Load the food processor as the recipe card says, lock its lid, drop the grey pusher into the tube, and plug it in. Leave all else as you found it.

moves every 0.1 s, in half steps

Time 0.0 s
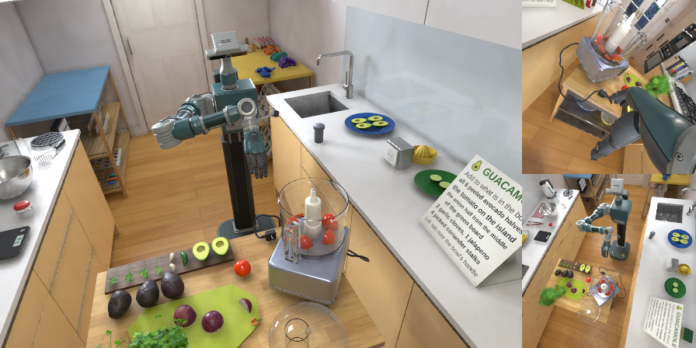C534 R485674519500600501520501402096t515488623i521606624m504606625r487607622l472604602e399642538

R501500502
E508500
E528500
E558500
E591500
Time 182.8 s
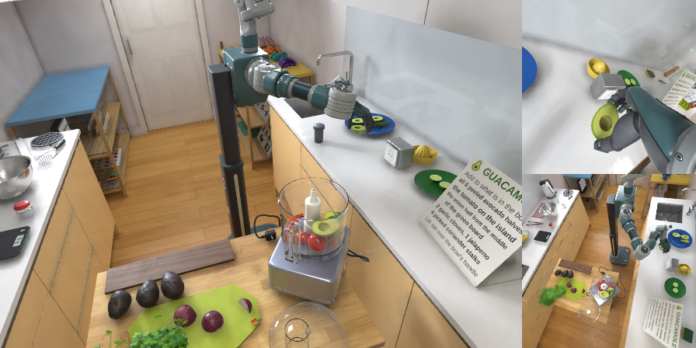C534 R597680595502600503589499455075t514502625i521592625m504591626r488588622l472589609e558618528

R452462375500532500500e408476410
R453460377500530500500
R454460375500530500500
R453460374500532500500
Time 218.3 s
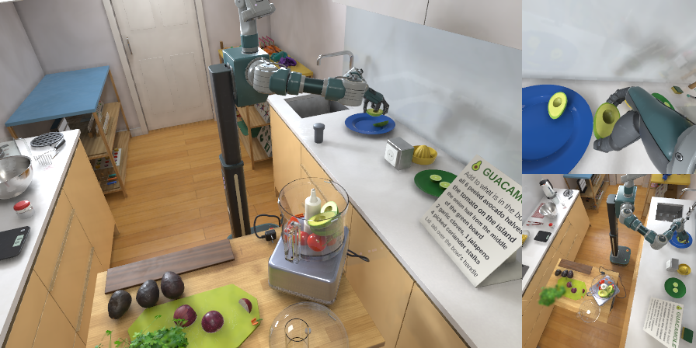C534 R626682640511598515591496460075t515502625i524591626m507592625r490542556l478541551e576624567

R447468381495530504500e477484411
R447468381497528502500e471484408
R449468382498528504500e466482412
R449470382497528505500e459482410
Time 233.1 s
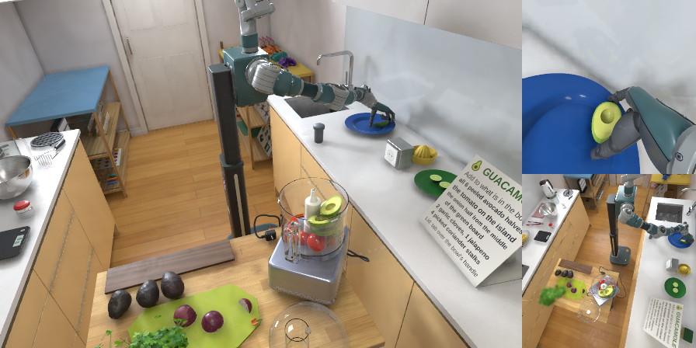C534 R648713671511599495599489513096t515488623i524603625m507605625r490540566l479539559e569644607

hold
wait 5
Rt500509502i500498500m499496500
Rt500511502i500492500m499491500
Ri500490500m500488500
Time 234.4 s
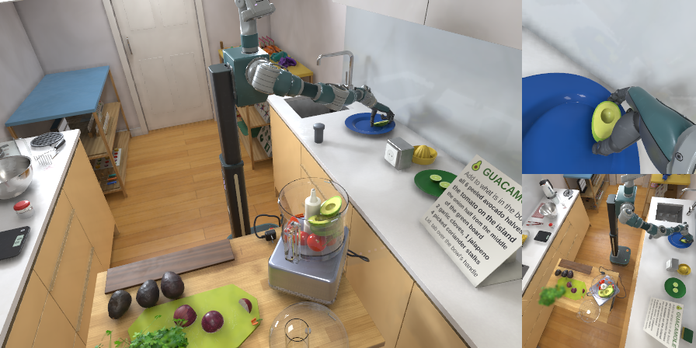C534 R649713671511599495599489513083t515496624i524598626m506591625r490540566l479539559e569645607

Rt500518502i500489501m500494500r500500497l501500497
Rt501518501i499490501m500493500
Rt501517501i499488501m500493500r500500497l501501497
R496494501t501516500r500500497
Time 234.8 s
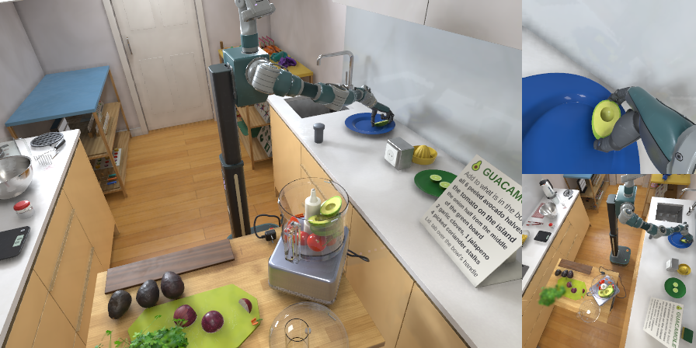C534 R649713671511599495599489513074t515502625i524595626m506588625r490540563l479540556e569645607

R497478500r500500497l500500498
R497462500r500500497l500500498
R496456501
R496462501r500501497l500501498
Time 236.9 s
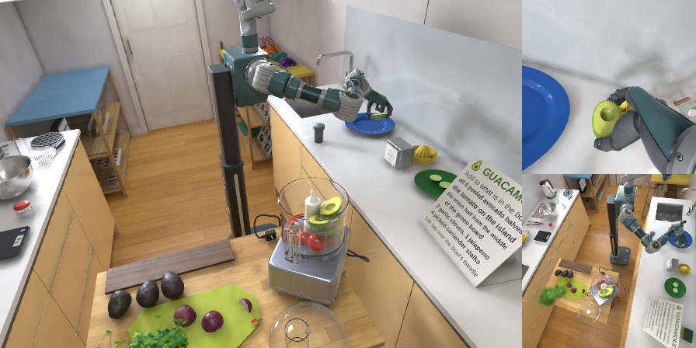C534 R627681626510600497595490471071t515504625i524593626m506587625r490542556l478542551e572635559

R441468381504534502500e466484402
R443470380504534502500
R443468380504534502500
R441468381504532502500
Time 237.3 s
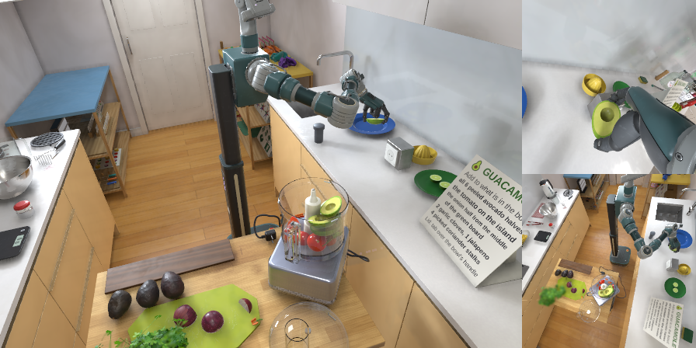C534 R615674600509600499585492448071t515503625i524592626m506586625r490543556l478542551e563631538

R441468381506532501500
R440468379504534499500e430460412
R441468378503534500500
R441468381503532500500
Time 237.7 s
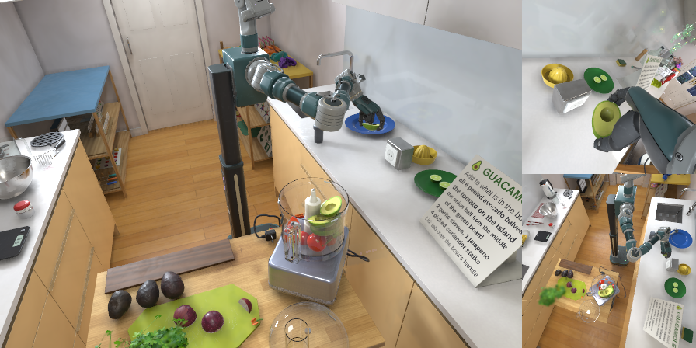C534 R602667575510600500570493429071t515503625i524592626m506586625r490543556l478542551e548623519

R441468381504534499500
R441466381503534498500
R441466381503532498500
R441466381503532498500
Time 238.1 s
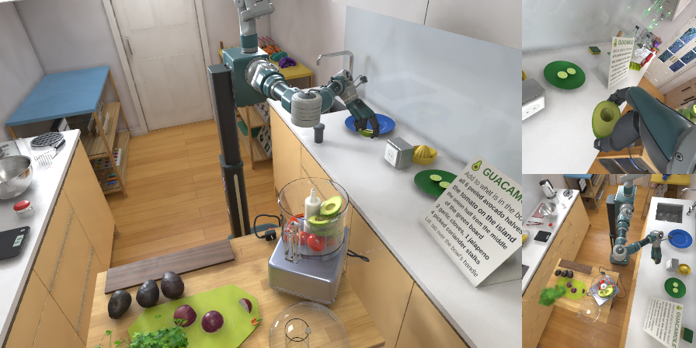C534 R590661549512599501551495414071t515503625i524592626m506586625r490543556l478542551e526611505

R441466381503532498500e372440464
R441466381503532498500
R442466382502532496500
R441466384502534496500
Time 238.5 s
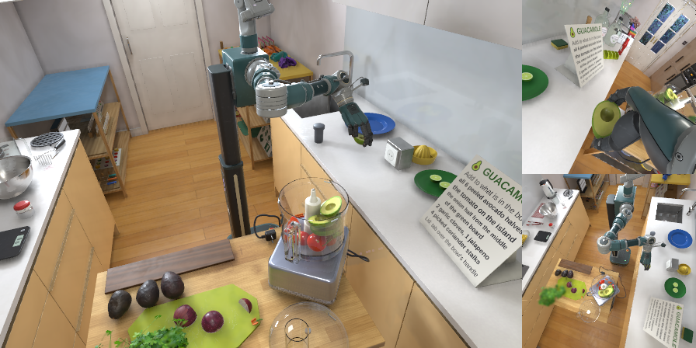C534 R577654523515599500529496404071t515503625i524592626m506586625r490543556l478542551e499599500

R441466384502534496500
R441466381502532496500
R442466382500532497500e411482517
R442466382499532496500e422490518
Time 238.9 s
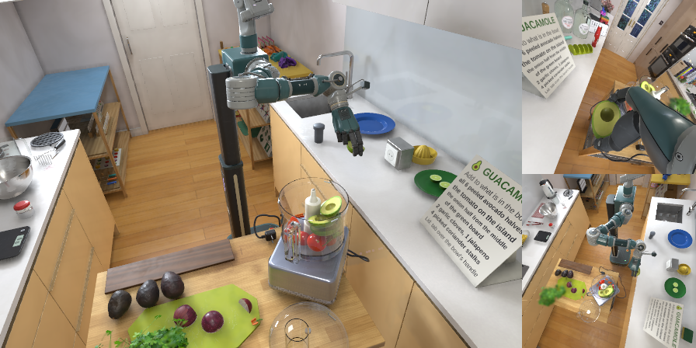C534 R565647498518598498505497400071t515503625i524592626m506586625r490543556l478542551e477593503

R445466383499532496500e437496517
R443466384501534494500
R443472384501534494500
R442476382499532496500
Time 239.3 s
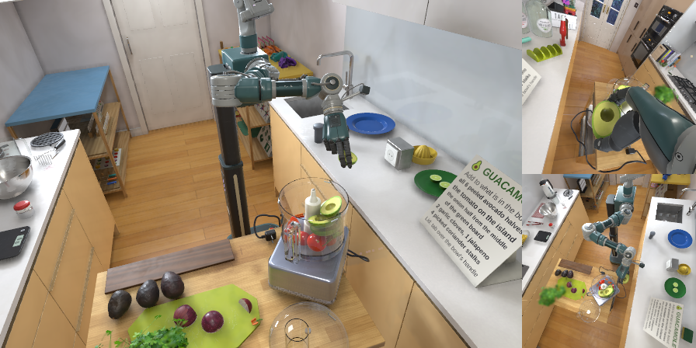C534 R552641472521598494480499402071t515503625i524592626m506586625r490543556l478542551e465592506

R442482382499532496500
R442486382498532494500
R442492382496534495500
R446498384498532497500
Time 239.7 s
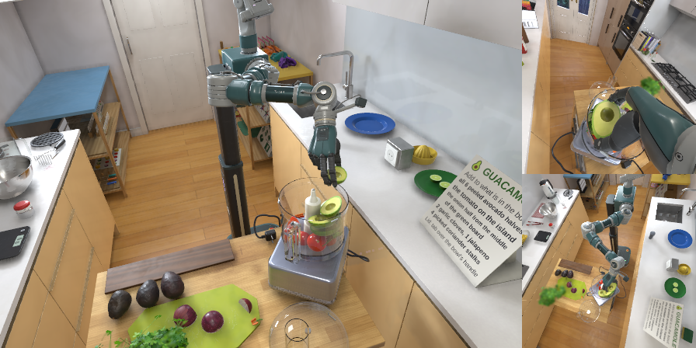C534 R539638445523597489457500410071t515503625i524592626m506586625r490543556l478542551e462592508

R453514396498528497500
R462530417498524497500
R479540455498514497500
R494538487497506500500
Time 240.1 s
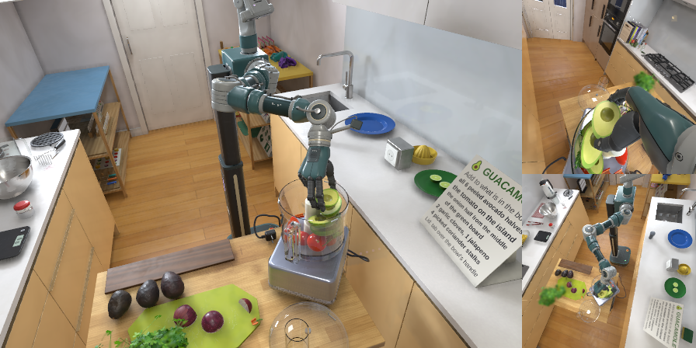C534 R532644430523596486445501416071t515503625i524592626m506587625r490543556l478542551e465594506

R501524502
hold
R504502505
hold
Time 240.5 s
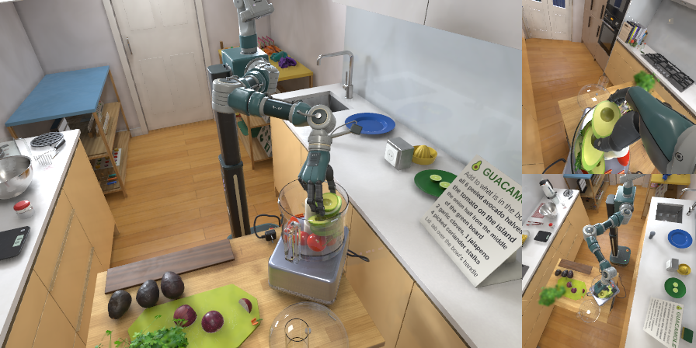C534 R532648430523596484444500417071t515503625i524592626m506586625r490543556l478542551e465595505

hold
R502498503
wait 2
R504498505
R506498508
hold
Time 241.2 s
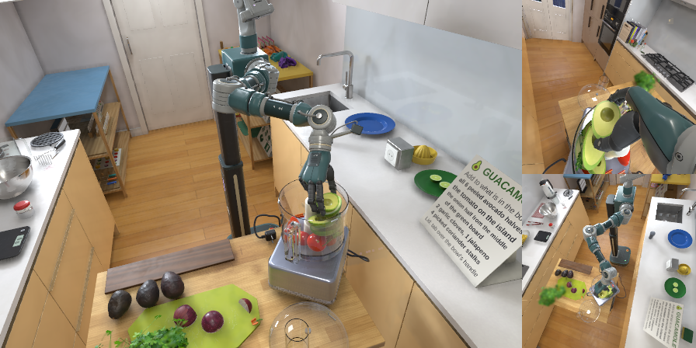C534 R532648430523596484444500417071t515503625i524592626m506587625r490543556l478542551e466595505

hold
hold
R499502508
R496506511
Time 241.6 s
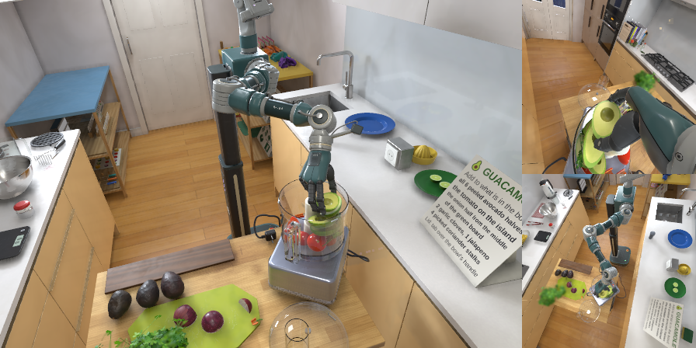C534 R532648431523596485445500417071t515503625i524592626m506586625r490543556l478542551e465595505

R496510511
R498510507
R501506504
hold
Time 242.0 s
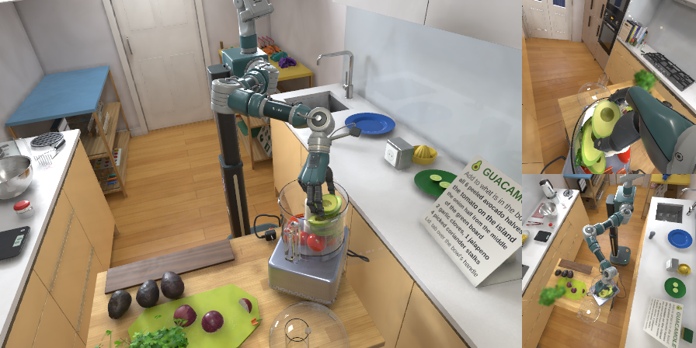C534 R532650432523596484444500417071t515503625i524592626m506586625r490543556l478542551e464596506

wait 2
Rt501507500i499495500m500498500
Rt501500500i500499500m500499500
Rt500499500i500501500m500501500
Rt500499500i500502500m500502500
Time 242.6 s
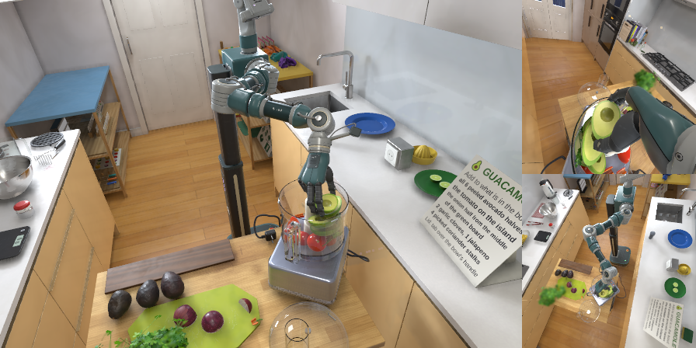C534 R532650432523596484444500417073t515501625i524593625m506587625r490543556l478542551e464596506

Rt500499500i500502500m500503500
Rt500498501i500502501m500503500
Rt500494500i499506500m500511500r500498503l500499503
Rt500493500m500511500r500497504
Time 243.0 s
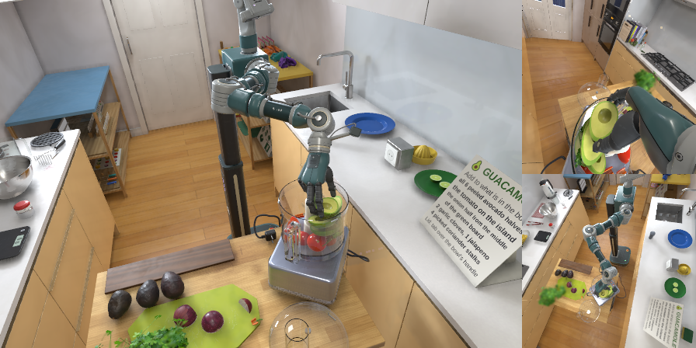C534 R532650432523596484444500417083t515497625i524598626m506593625r490542557l478541551e464596506

Rt500497500i500502500m500507500r500498506l501498506
Ri500498500l500499504
Ri500498500l500500503
R501496504t500501500r500500502l500500502
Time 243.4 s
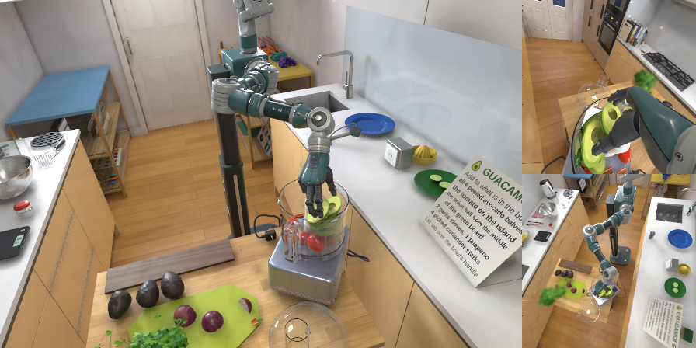C534 R532650432523596484444500417090t515494625i524599626m506600625r490540563l478540557e464596506

R504484505500496500500r500500502
R507464509501488502500r500500502
R515452516502476503500r500500502l501500501
R524452524502464506500
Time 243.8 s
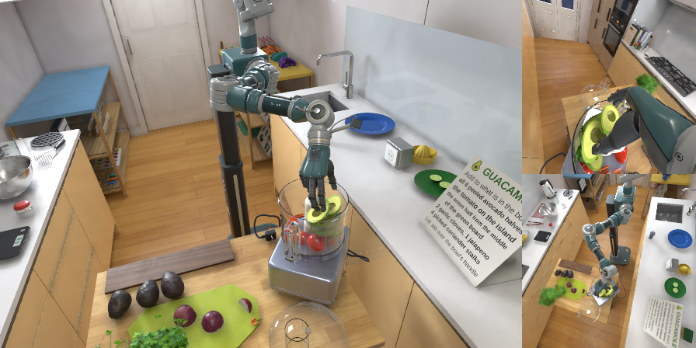C534 R533644433523596488452500412090t515494625i524599625m506600625r490540565l478540559e463594506

R530456528502456506500
R528462526502456506500
R525470521501464504500l500499501
R518478516500474503500
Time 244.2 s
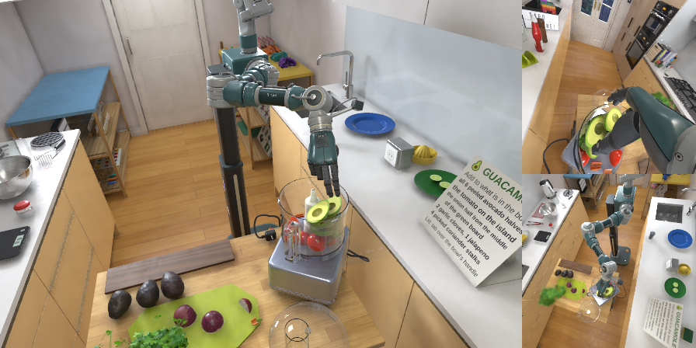C534 R539636438522598496481500402090t515494625i524599625m506600625r490540566l479539559e461592508

R512486511500484503500
R506492508
R504498505500498500500
hold
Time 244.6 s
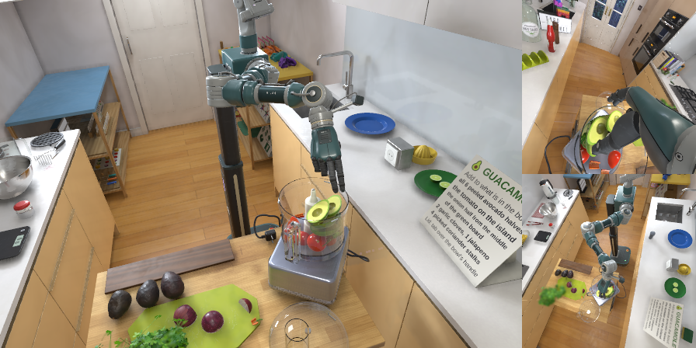C534 R540634439521598497488500401090t515494625i524599625m506600625r490540566l479539560e461592508

hold
R501498504
hold
B499498497
B497494487
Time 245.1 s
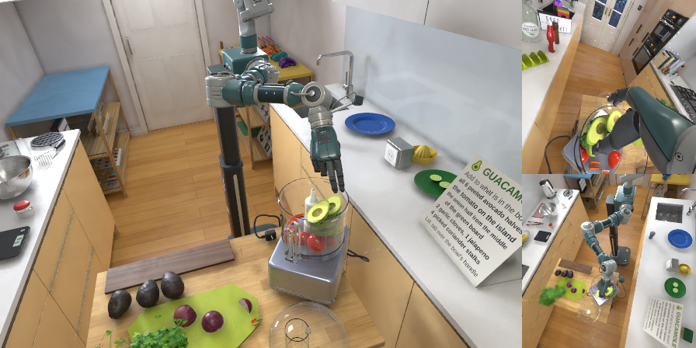C534 R539634439521598497488500401090t515494625i524599625m506600625r490540566l479539560e460592508

B493487473
B489480458
B485474446
B482469437
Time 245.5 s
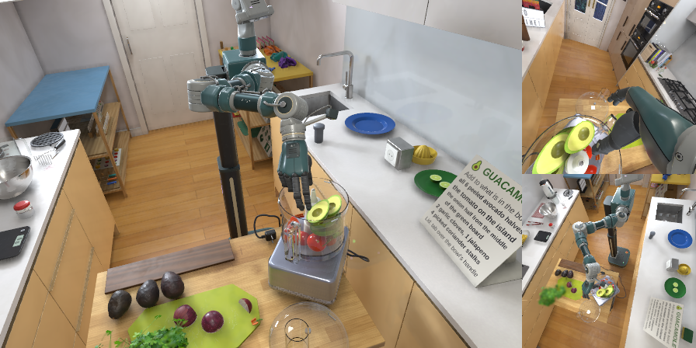C534 R513634420520598494475500403090t515494625i524599625m506600625r490540566l479539560e447592500

B480466431
B479465427
B479465425
B480465427
